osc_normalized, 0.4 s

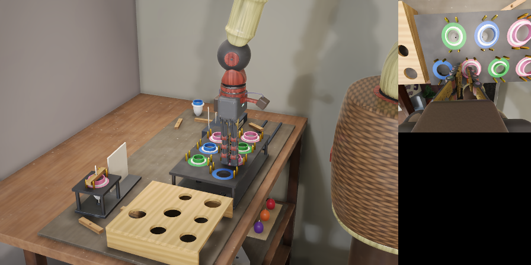R 451 83 103, -1 0 -100, 0 -100 0, 15. Base. Camera 89 1158 687, 36 -84 -41, -92 -39 0

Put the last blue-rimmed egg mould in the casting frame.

[0.077, -0.118, 0.216, 0.000, 0.000, 0.000, 0.77, 0.000, 0.000, 0.000]
